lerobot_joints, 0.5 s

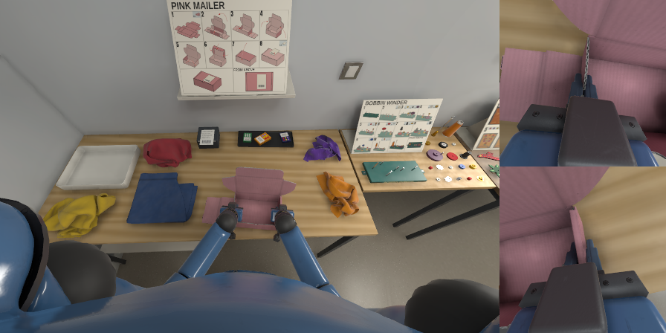R joints -24 -11 90 -18 -48 34, 453 -105 25, 57 0 -82, -1 -100 -1, 16. L joints -23 -13 90 -19 -43 31, 450 110 22, 61 -2 -79, -3 -100 0, 7. Torso joints 805. Base. Camera 96 5 918, 55 5 -83, 9 -100 0
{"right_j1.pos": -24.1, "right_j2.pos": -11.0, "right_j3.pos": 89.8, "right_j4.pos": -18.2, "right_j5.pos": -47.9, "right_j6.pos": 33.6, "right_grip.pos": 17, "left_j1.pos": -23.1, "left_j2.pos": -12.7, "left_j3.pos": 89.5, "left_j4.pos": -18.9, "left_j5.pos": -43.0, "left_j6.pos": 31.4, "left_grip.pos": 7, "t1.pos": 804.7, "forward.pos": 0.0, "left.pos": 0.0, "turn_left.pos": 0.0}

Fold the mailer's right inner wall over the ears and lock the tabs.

{"right_j1.pos": -24.8, "right_j2.pos": -10.8, "right_j3.pos": 89.1, "right_j4.pos": -19.9, "right_j5.pos": -47.5, "right_j6.pos": 35.6, "right_grip.pos": 11, "left_j1.pos": -23.2, "left_j2.pos": -12.5, "left_j3.pos": 88.1, "left_j4.pos": -19.8, "left_j5.pos": -41.7, "left_j6.pos": 32.4, "left_grip.pos": 0, "t1.pos": 803.0, "forward.pos": 0.0, "left.pos": -0.1, "turn_left.pos": 0.0}
